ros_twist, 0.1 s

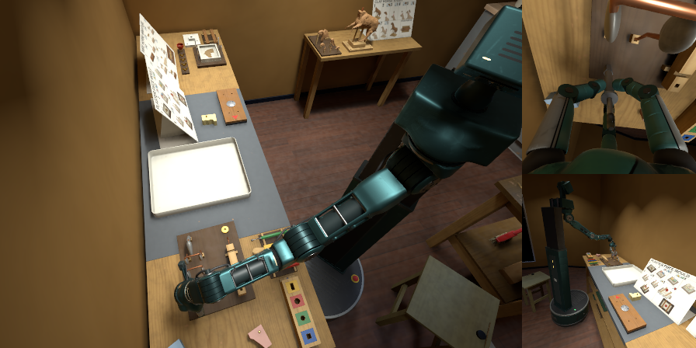R 597 -309 904, -1 0 -100, -56 83 0, 10, tips 0 -14 152, 12 7 152, -11 7 152. Base. Camera 634 -95 1863, -49 -31 -82, -60 80 6

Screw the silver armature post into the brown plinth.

twist: {linear: {x: 0.000, y: -0.001, z: 0.044}, angular: {x: 0.00, y: 0.00, z: 0.00}}
gripper: {position: 0.000}
thumb: {thumb_x: 0.000, thumb_y: 0.000, thumb_z: 0.000}
index: {index_x: 0.000, index_y: 0.000, index_z: 0.000}
middle: {middle_x: 0.000, middle_y: 0.000, middle_z: 0.000}
cmd_vel: {linear: {x: 0.000, y: 0.000}, angular: {z: 0.00}}
